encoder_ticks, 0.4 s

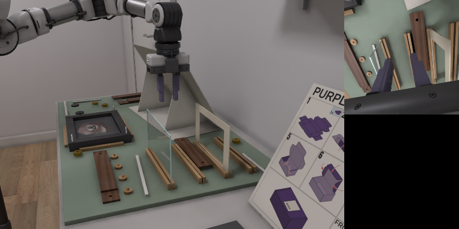R joints -29 103 94 104 77 84 15, 689 -194 184, -2 0 -100, 100 1 -2, 30. Torso joints 686. Base. Camera 421 -1123 456, 27 91 -32, 95 -30 -4
1718,3216,3116,3236,2928,3002,2220,30,686,0,0,2048

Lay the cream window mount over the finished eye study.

1892,3215,3122,3011,2913,3042,2266,30,686,0,0,2048
